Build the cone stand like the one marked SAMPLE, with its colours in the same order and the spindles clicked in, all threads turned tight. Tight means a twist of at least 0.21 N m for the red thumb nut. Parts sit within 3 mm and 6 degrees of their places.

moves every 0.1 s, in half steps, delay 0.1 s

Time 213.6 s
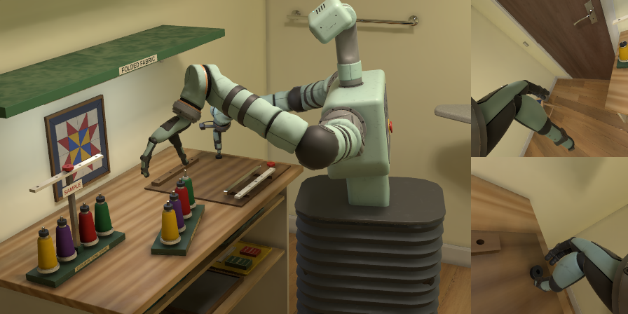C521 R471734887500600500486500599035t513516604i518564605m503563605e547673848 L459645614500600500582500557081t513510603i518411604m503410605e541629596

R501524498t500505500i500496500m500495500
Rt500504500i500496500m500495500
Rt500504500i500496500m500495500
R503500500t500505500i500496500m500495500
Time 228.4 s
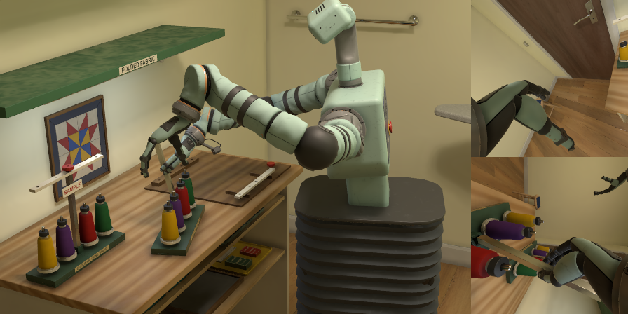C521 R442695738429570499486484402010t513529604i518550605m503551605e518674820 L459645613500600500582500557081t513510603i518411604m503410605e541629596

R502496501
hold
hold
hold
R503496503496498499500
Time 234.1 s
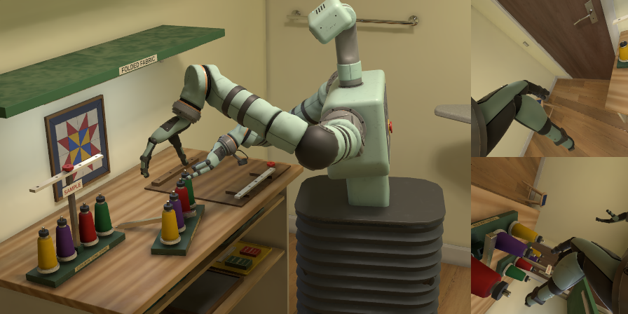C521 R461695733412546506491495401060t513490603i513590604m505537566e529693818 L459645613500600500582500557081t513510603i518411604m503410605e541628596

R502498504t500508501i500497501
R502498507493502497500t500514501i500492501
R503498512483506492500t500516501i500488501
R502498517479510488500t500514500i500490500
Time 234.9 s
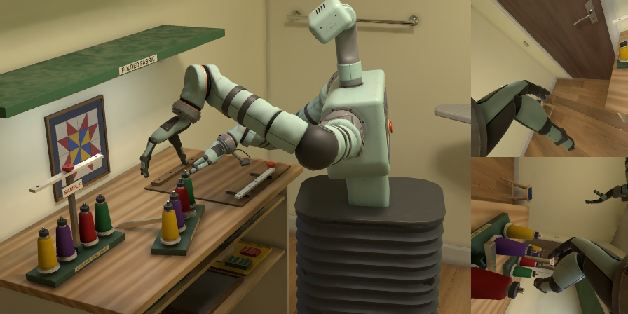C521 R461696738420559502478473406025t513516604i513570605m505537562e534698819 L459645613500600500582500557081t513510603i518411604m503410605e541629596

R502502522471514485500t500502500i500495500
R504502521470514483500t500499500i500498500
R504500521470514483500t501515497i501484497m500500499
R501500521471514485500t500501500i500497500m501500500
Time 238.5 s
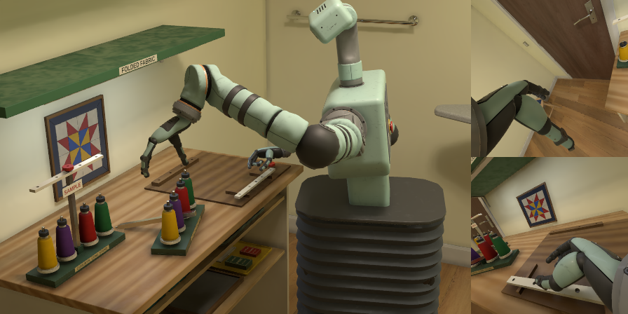C521 R507724815460542419410500544018t513518604i513561605m505537563e617700828 L459645614500600500582500557081t513510603i518411604m503410605e541628596

hold
hold
hold
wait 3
R503530500
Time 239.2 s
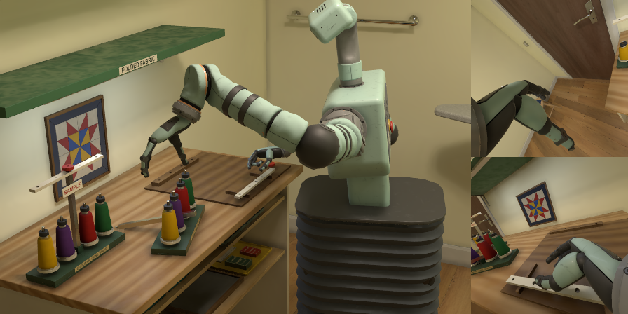C521 R507724815460543419410500544018t513518604i513561605m505537563e617700828 L459645614500600500582500557081t513510603i518411604m503410605e541628596

R503558500t500503500i500498500
R500556500t500505500i500496500
R502542501
R502522501t500504500i500496500
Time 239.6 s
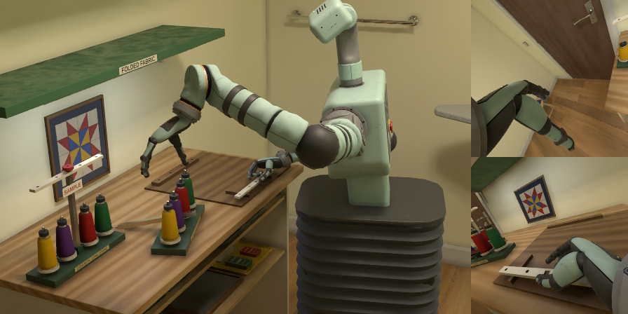C521 R507735815460543419410500544014t513521604i513558605m505537563e615704823 L459645614500600500582500557081t513510603i518411604m503410605e541628596

Rt500504500i500496500
Rt500499500i500496500m500500501
Ri500496500
Ri500496500
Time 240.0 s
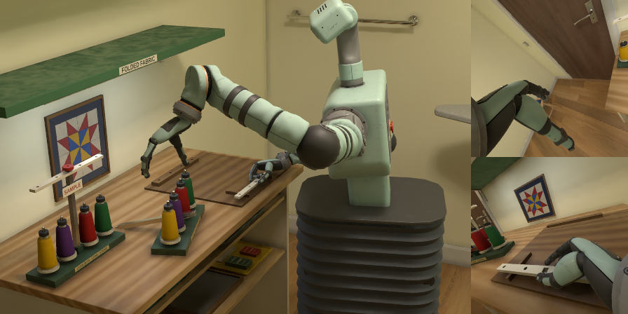C521 R507735815460544419410499544010t513522605i513554605m505536562e615705822 L459645613500600500582500557081t513510603i518411604m503410605e541628596

Ri500495500
R504500501t500503499i500498499
R501472498t500508499i501494498m500500499
R496436499497498500500t501511497i502490496m500500497
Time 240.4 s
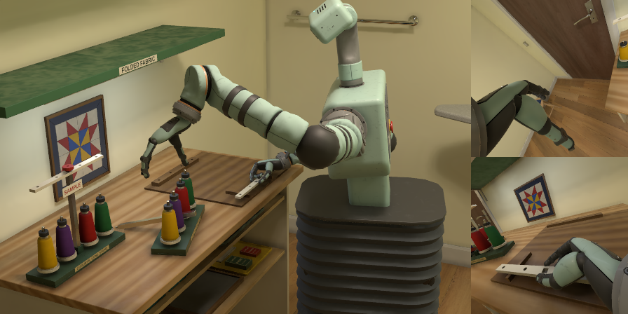C521 R507735815460544419410500544009t513522604i513552605m505536562e615705823 L459645613500600500582500557081t513510603i518411604m503410605e541628596

R483408492497494500500t500510497
R474396484499492502500i501495498m500500497e481460559
R468392479499490502500t499497502i499504503m500500503e468458559
R465394480499490502500e458454561
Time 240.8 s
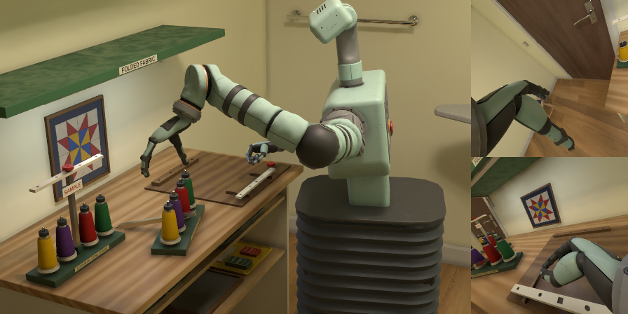C521 R503715813464543417408500540000t513532602i515543602m505536558e614697833 L459645614500600500582500557081t513510603i518411604m503410605e541628596

R467394481500490500500t500498502i499502502e454450561
R467394481500488500500t500502501i500497501
R467394481500488503500t500504500i500496500
R468396479500490503500t500504500i501495499
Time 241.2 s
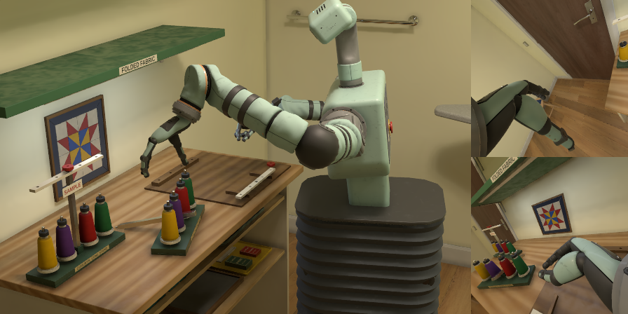C521 R495692808471544415405500532000t513530604i514546606m505536562e603686847 L459645614500600500582500557081t513510603i518411604m503410605e541628596

R466396478499490502500t500504500
R463398476499490502500
R456408465500490500500t500504500i500499500
R446420452500490500500t500502499i500498499
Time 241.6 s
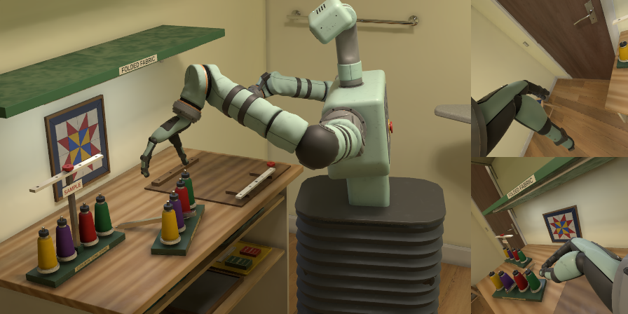C521 R487671803478544413403499524000t513533605i514543605m505536562e590672856 L459644614500600500582500557081t513510603i518411604m503410605e541628596

R438444437499492502500t500504498i500495498m500500498e398476503
R434468426499494502500e389500488
R438484414500496503500t501504499i501495499m500500497e392514478
R444496407502496501500e395524467
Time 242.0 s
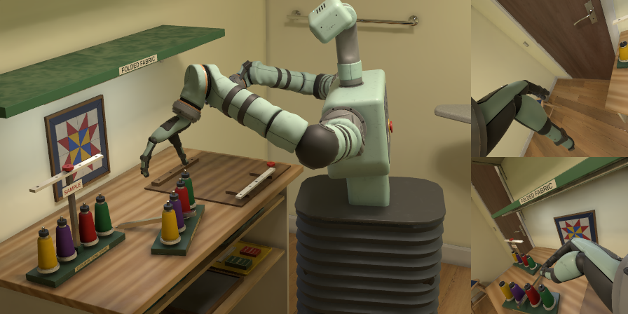C521 R473660788483544412402499518000t512534604i514543605m505536560e568665857 L459645614500600500582500557081t513510603i518411604m503410605e541628596

R455498400500496500500m500500498
R466500396499496502500
R471504395m500500499
R471510395500498500500t500505499
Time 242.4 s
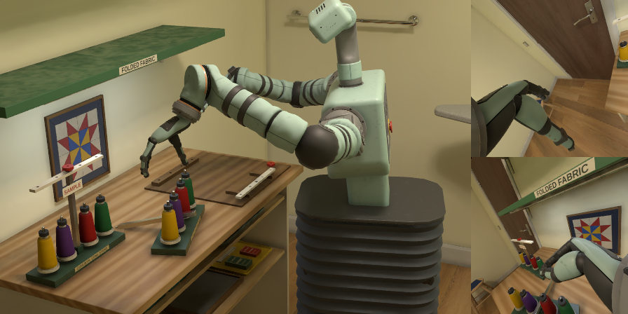C521 R463660766486544411401499515000t513533604i514542605m505536558e546669849 L459645614500600500582500557081t513510603i518411604m503410605e541628596

R466518396500496500500t500504499
R461524402
R459528411502496501500
R462528423
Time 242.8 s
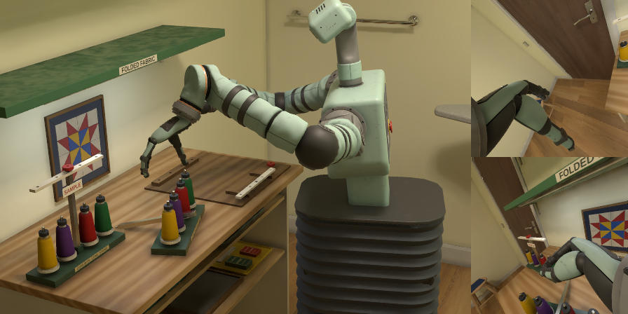C521 R455665745488544411401499513000t513533605i514542605m505536558e530675834 L459645613500600500582500557081t513510603i518411604m503410605e541628596

R473522445499498502500
R485514467
R496506486
Ri500497498
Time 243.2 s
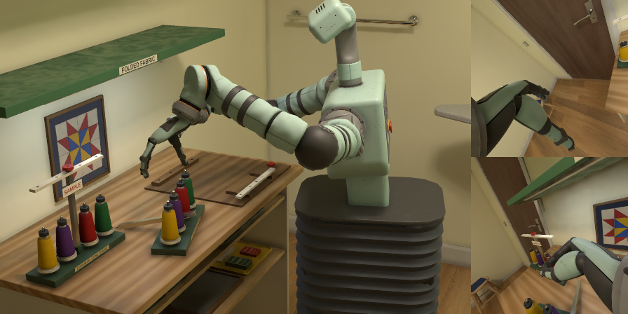C521 R449669734489544411401499511000t513533605i514542605m505536558e522678823 L459645613500600500582500557081t513510603i518411604m503410605e541628596

Rt500504498
Ri501497499
hold
hold
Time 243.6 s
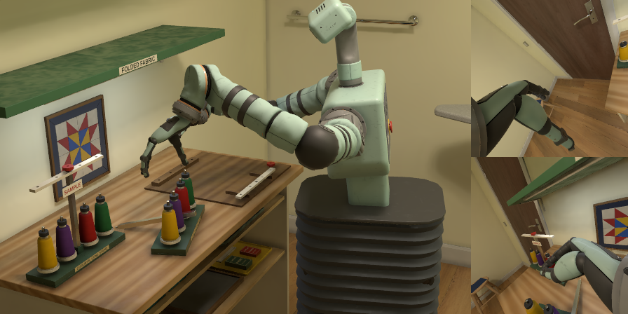C521 R449669734489544411401499511000t512534604i514543605m505536558e522679823 L459645613500600500582500557081t513510603i518411604m503410605e541628596

hold
hold
Rt500503499
hold
R503498503
hold
R503496503
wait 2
B501503503
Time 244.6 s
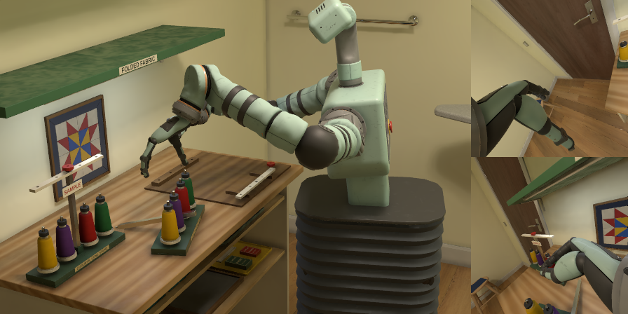C521 R449669734489544411401499511000t512534604i515543605m505536558e522679823 L459645613500600500582500557081t513510603i518411604m503410605e541628596

B505510511
B509521523
B513532535
B517542546
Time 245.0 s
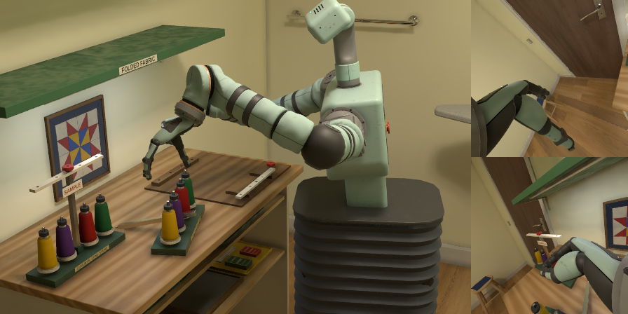C521 R445669724493543410400498507000t512534604i515543605m505536558e516679816 L461643604500600499579501561081t513510603i518411604m503410605e543628590

B520549554
B522555560
Ri500497499 B522558564
B523560565
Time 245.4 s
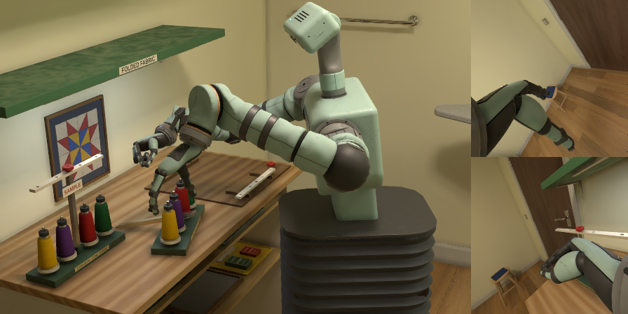C521 R434669677509544411401499489000t512534604i515543605m505536558e490679785 L470645562500600500568500573081t513510603i518411604m503410605e553628566

Rt500503499 B522558564
B521555561
B520550555
B517543546
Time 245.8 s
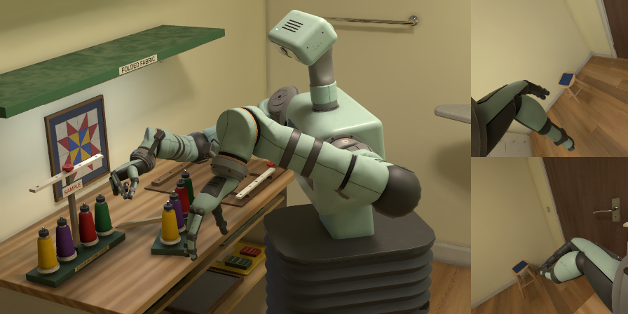C521 R433669626526544414404499471000t512534604i515543605m505536558e467679742 L490645519500600500553500585081t513510603i518411604m503410605e571629539

B513533536
B509522525
B505511513
hold
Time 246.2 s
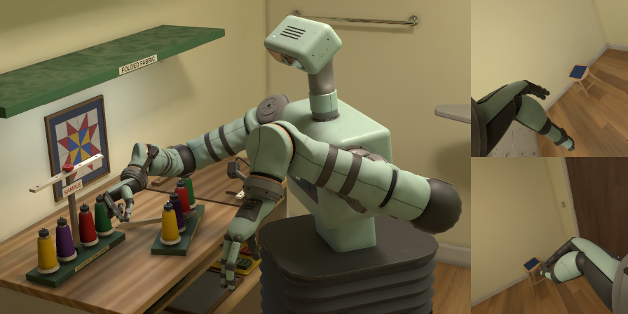C521 R436669599534544417408499461000t512534604i515543605m505536558e457679715 L504645499500600500544500590081t513510603i518411604m503410605e583628525

hold
hold
Rt501502499
hold
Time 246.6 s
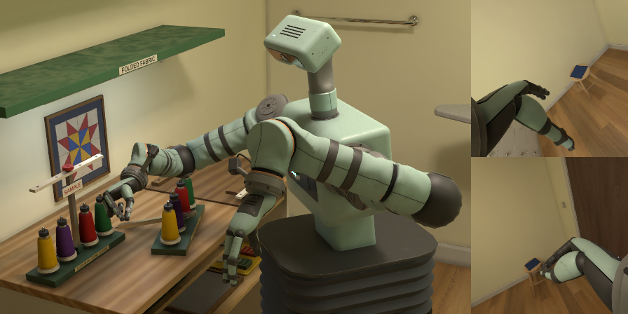C521 R436669601534544417408498461000t512534604i515543605m505536558e456679714 L504644501500600500544500590081t513510603i518411604m503410605e584628525

hold
Rt500503499
hold
hold
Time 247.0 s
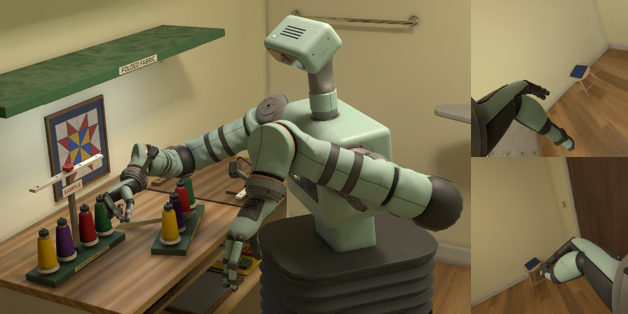C521 R436669600534544417408499461000t512533604i515542605m505536558e456679713 L504645500500600500544500590081t513510603i518411604m503410605e584628525

hold
hold
hold
hold
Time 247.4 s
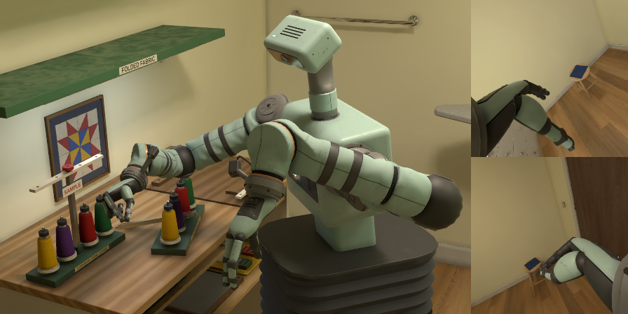C521 R436669600534544417408499461000t512533604i515542605m505536558e456679713 L504645500500600500544500590081t513510603i518411604m503410605e584628525

hold
hold
Rt500502500i500500499
Rt500492502i499512503m500499509
Rt500477503i499528503m499505528
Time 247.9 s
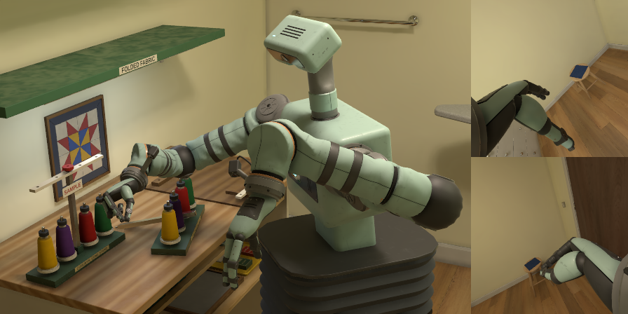C521 R436669600534544417408499461000t512533604i515543605m505536558e456679713 L504645500500600500544500590081t513510603i518411604m503410605e584628525

Rt500466501i502539500m498535544
Rt501465498i504534496m499548537
Ri502520496m500541518
Rt500486497i502510497m499520503
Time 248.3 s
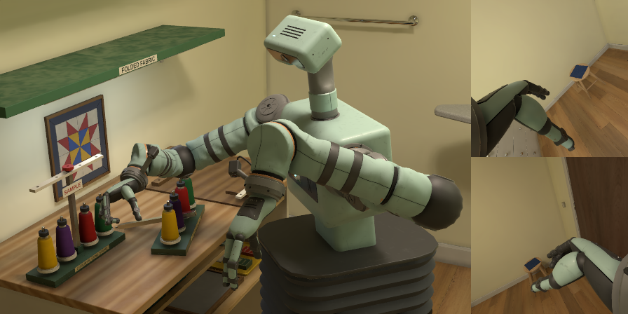C521 R436669600534544417408499461057t512502606i516580607m504563603e456679713 L504645500500600500544500590081t513510603i518411604m503410605e584628525

Rt500494498m499513499
hold
Re496492502
Rt500500501i500502499e488470511
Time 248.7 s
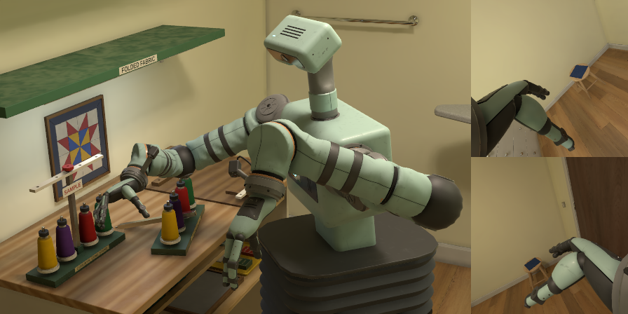C521 R436669600534544417408499461081t513489603i517587605m503588606e456679713 L504645500500600500544500590081t513510603i518411604m503410605e584628525

Re481450518
Re481442518
Re486456512
hold
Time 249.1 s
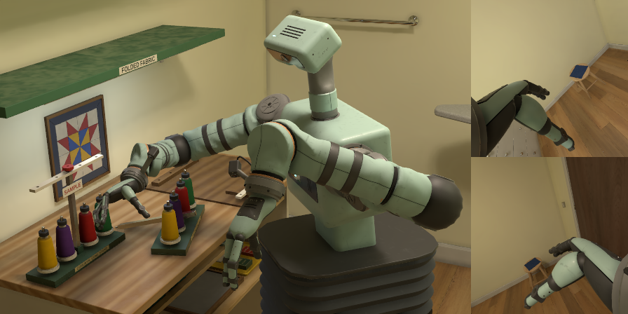C521 R436669600534544417408498461081t513489603i517586605m503590605e453670717 L504645500500600500544500590081t513510603i518411604m503410605e584628525

hold
hold
R501496531502498501500t500506501i500498500m500496500
R498496563502496501500t500511501i500492500m500490500
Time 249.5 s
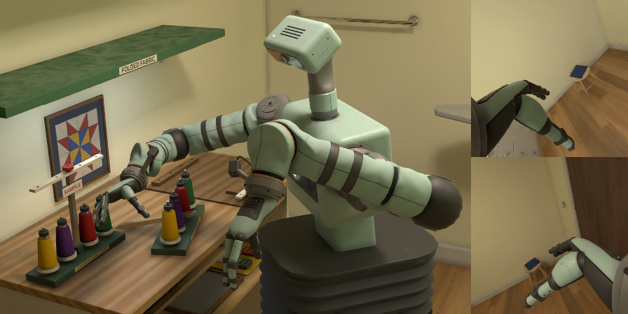C521 R436669600534544417408499461081t513489603i517586605m503590605e452667717 L504645500500600500544500590081t513510603i518411604m503410605e584628525

R495496589502494504500t500513501i500491500m500488500
R494496603502492504500i501493499m500488500
R495496609503490503500t500506499i501492499m500488500
R495496609503490503500t500504499i500490500m500488500
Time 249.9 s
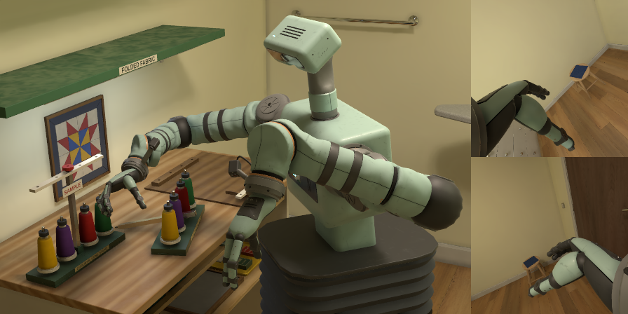C521 R435669617536546419409497458061t513503606i517576606m503577605e455662735 L504645500500600500544500590081t513510603i518411604m503410605e584628525

R495498609503492505500t500509500i500489500m500488500
R494498610503492505500t500510500i500488500m500488500
R495498609503492503500t500509500i500495500m500495500
R495500609503490503500t500509500i500495500m500496500
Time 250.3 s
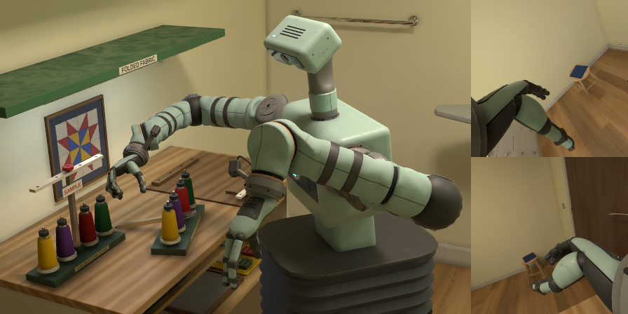C521 R433669641539550423412495453039t513511605i518563606m503562605e465652754 L504645500500600500544500590081t513510603i518411604m503410605e584628525

R495508609505490504500t501513497i500489497m500494498
R494516606503488505500t500501500i500498500m500498500
R494526603507480508500t500503499i500498500m500499500
R494534597510472513500t499498501i500504501m500502501e530536517
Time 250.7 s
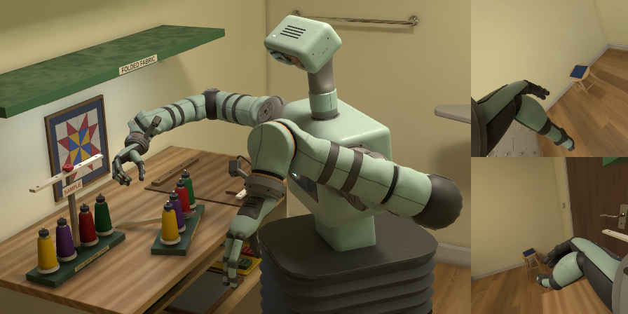C521 R432671665543553427416494447021t513522604i518554604m503556604e478653767 L504644500500600500544500590081t513510603i518411604m503410605e584628525

R493544592513470516500e517552504
R493552592513468516500e511550499
R494556590513468516500e508550493
R495558589513468516500e503542490
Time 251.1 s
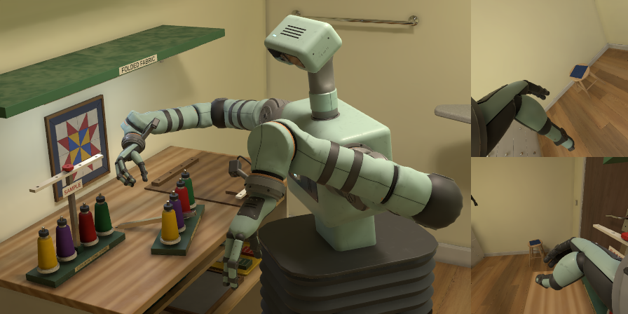C521 R430681686551564442430491429025t513520605i518558605m503558605e483662769 L504645500500600500544500590081t513510603i518411604m503410605e584628525

R497560587514468514500
R497560587514468514500
R497558587513468516500
R495558586515468517500
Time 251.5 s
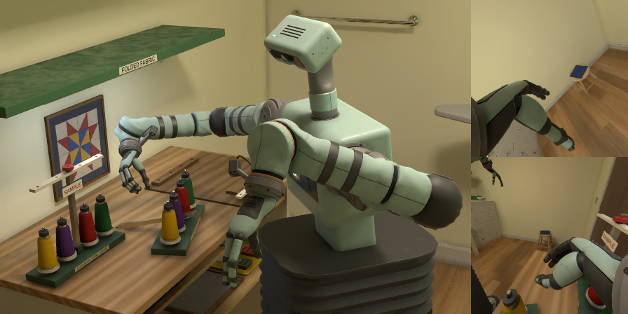C521 R429695705554574460449492414026t513520605i518558605m503558605e484668768 L504644500500600500544500590081t513510603i518411604m503410605e584628525

R495560586516468515500
R498560586514470514500
R499560581513470516500
R499558571513472516500
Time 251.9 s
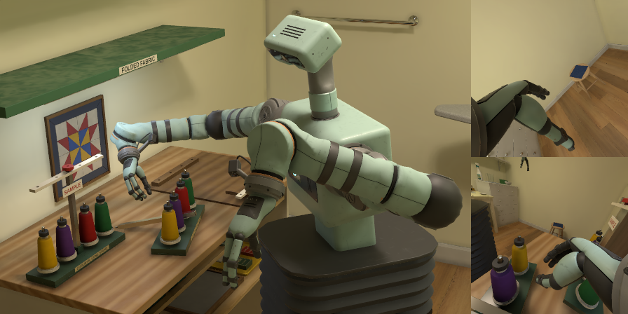C521 R428708725552583480470496405026t513520605i518558605m503558605e481669765 L504644500500600500544500590081t513510603i518411604m503410605e584628525

R499550546509482508500
R499542520
R502524507
hold
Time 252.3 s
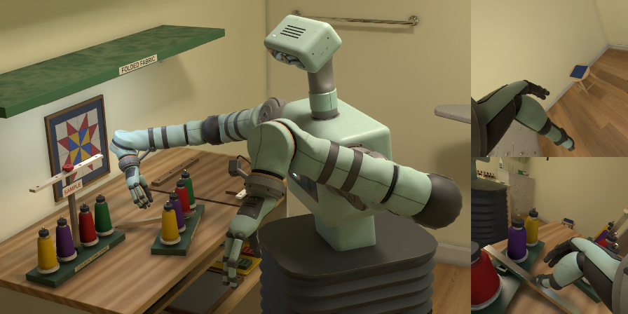C521 R427720735548587491483499401026t513520605i518558605m503558605e478673762 L504644500500600500544500590081t513510603i518411604m503410605e584628525

R503498500
hold
hold
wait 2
R501498498
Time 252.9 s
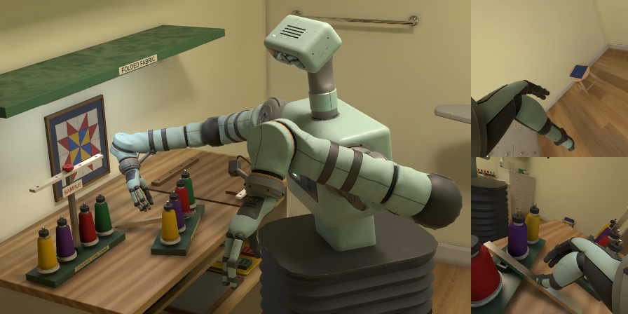C521 R427721736548587492484500401026t513520605i518558605m503558605e478673762 L504644500500600500544500590081t513510603i518411604m503410605e584628525

R503498497
hold
hold
hold
R503528500
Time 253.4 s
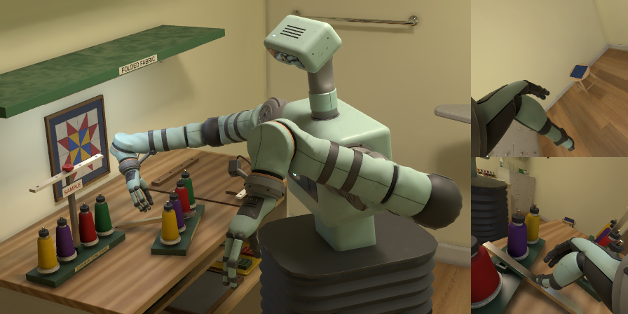C521 R427721735548587492484500401026t513520605i518558605m503558605e478673762 L504644500500600500544500590081t513510603i518411604m503410605e584628525

R504558501t500505500i500497500m500497500
R504556501t500507500i500495500m500495500
R504540501i500495500m500495500
R504520501500500503500t500506500i500495500m500494500
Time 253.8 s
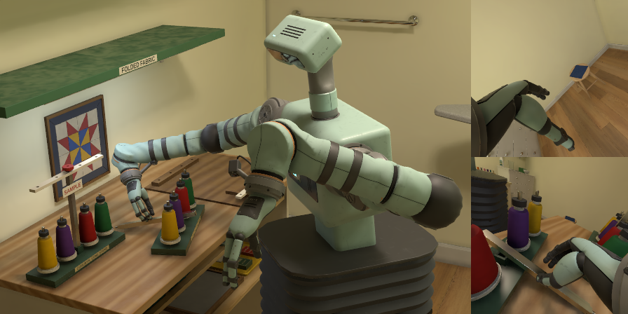C521 R427731735549587492483500401019t513524605i518555605m503556605e478678758 L504645500500600500544500590081t513510603i518411604m503410605e584628525

Rt500499500i500495500m500494500
Rt500498500i500495500m500494500
Rt500504499i500499499m500499499
Rt501511498i500498499
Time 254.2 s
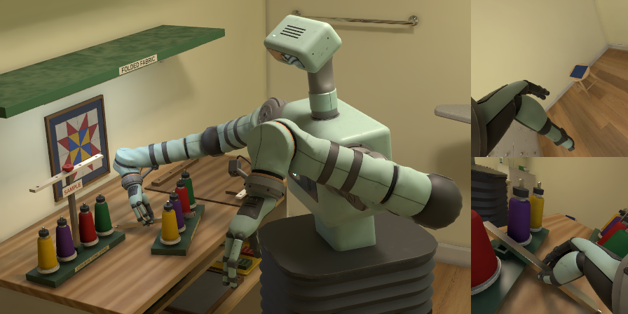C521 R428734735548588492483500401012t513525605i518550606m503550606e478679758 L504644500500600500544500590081t513510603i518411604m503410605e584628525

Rt501515495i499497498m500500498
R502494501t501513496i499494498m501497499
R503478500i499492497m501495498
R501458498502500501500t501510497
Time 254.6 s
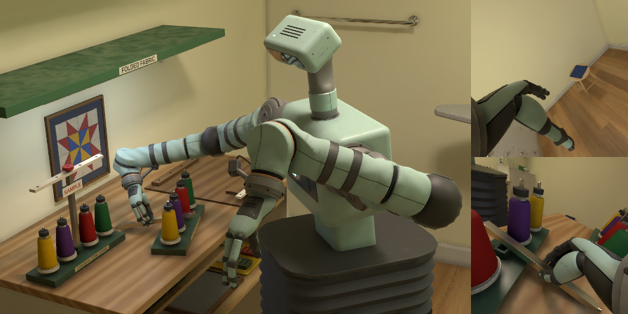C521 R428734736548588492483500401010t513530604i517552605m503552605e478679758 L504644500500600500544500590081t513510603i518411604m503410605e584628525

R498442499504500514500
R497434497506496528500i500492498
R500434497506496533500
R501438496506496533500
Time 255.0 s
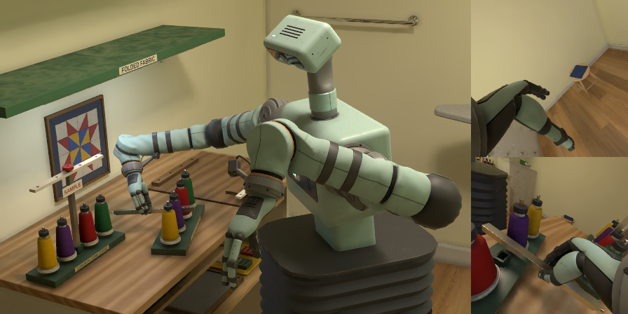C521 R426723735538592495485501401010t513529604i517551605m504551605e483674764 L504644500500600500544500590081t513510603i518411604m503410605e584628525

R502444494506496533500
R504448495506494533500
R507450495506494533500
R509452495506496533500
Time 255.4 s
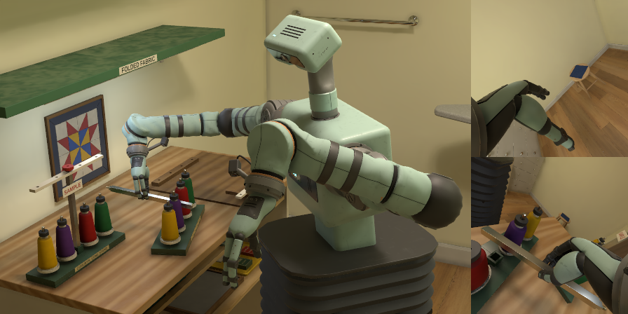C521 R426711734513599502488503401010t513529604i518551605m504551605e491669772 L504644500500600500544500590081t513510603i518411604m503410605e584628525

R512458494506496533500
R514462496506494533500e540512514
R515466494506494533500
R518468494506496533500
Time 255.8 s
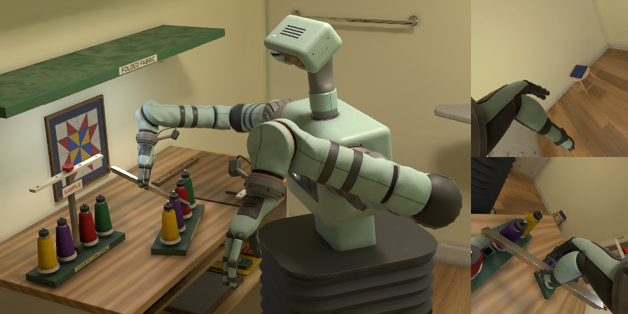C521 R427702733486599507490506401010t513529604i518551606m504551605e500668777 L504644500500600500544500590081t513510603i518411604m503410605e584628525

R519472495506496533500
R521476493506494533500
R523480493508494532500
R525484494508496532500
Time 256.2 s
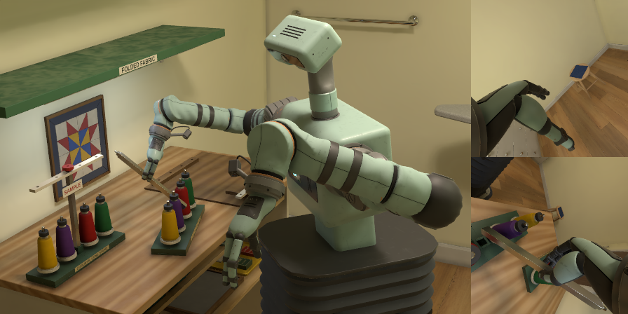C521 R430696732461591511492509401010t513529604i518551606m504551605e510674778 L504644500500600500544500590081t513510603i518411604m503410605e584628525

R525488494506496533500
R528490494508494535500
R531492494508494535500
R531496494506496533500
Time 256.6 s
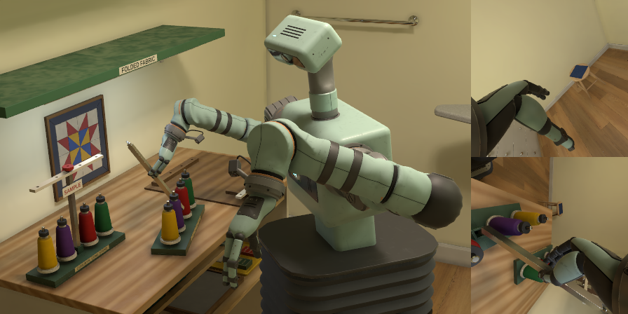C521 R434693731438577515493513401010t513529604i518551606m504551605e520684776 L504644500500600500544500590081t513510603i518411604m503410605e584628525

R529500495506496533500
R528504497508496532500
R520508498505498519500e538542462
R508508499e515522478
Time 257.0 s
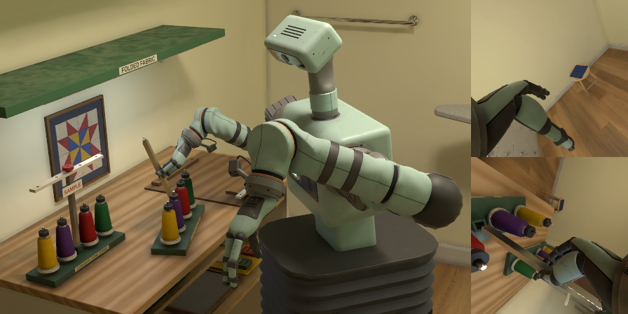C521 R440693730420558516492516402010t513529604i518551606m504551605e534696768 L504644500500600500544500590081t513510603i518411604m503410605e584628525

hold
R500500500
hold
hold
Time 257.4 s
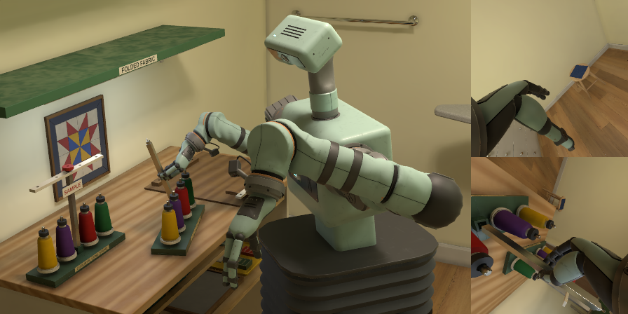C521 R441695729419556516492517402010t513529604i518551606m504551605e536699765 L504645500500600500544500590081t513510603i518411604m503410605e584628525

hold
hold
hold
R502496504499498494500
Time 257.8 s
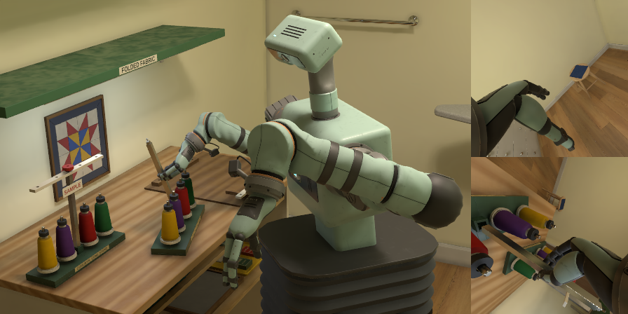C521 R441695729419556516492517402010t513529604i518551606m504551605e536699765 L504645500500600500544500590081t513510603i518411604m503410605e584628525

R503494505502498488500
R502496504502498488500
R502498504501498493500
R500504503
